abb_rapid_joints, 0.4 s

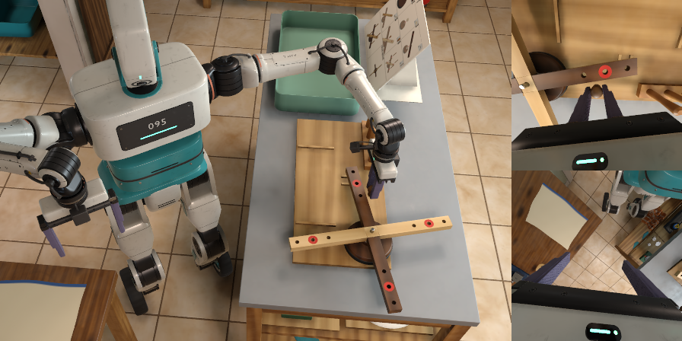R joints -25 132 52 110 131 -93 48, 364 -248 1164, 0 0 -100, 0 100 0, 128. L joints 101 81 -107 86 -88 84 -106, 416 544 921, 0 0 -100, -94 35 0, 27. Torso joints 376. Base. Camera 1088 -214 2225, -54 29 -79, 46 89 1
T_ROB_R: MoveAbsJ [-25.1,131.8,52.1,109.6,131.4,-93.1,48.4], vmax, fine, tool0;
T_ROB_R: g_MoveTo 128.0;
T_ROB_L: MoveAbsJ [101.2,81.3,-106.9,85.7,-87.9,84.1,-106.4], vmax, fine, tool0;
T_ROB_L: g_MoveTo 27.5;
Set_torso [376.2];
Set_base [0.0,0.0,0.0];

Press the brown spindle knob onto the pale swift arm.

T_ROB_R: MoveAbsJ [-25.0,131.7,52.1,109.7,131.3,-93.0,48.4], vmax, fine, tool0;
T_ROB_L: MoveAbsJ [104.8,69.9,-104.9,78.6,-84.9,89.9,-102.5], vmax, fine, tool0;
T_ROB_L: g_MoveTo 0.0;
Set_base [0.1,0.1,0.0];
